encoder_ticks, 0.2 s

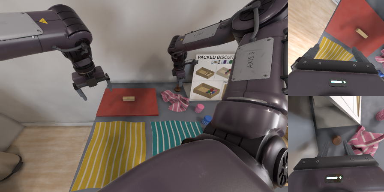R joints -41 136 8 85 -64 28 -129, 462 -532 81, -13 -23 -97, -87 48 0, 49. L joints 126 3 -114 77 -78 40 160, 512 -10 198, 0 0 -100, 0 -100 0, 110. Torso joints 626. Base. Head -30 48. Camera 124 -42 535, 58 -33 -75, -50 -87 0
1586,3600,2135,3011,1323,2365,577,49,3485,2079,752,2920,1160,2502,3873,110,626,0,0,2048,1707,2595

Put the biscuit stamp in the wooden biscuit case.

1587,3599,2134,3011,1324,2364,578,49,3485,2079,751,2919,1160,2503,3872,110,626,0,0,2048,1709,2595
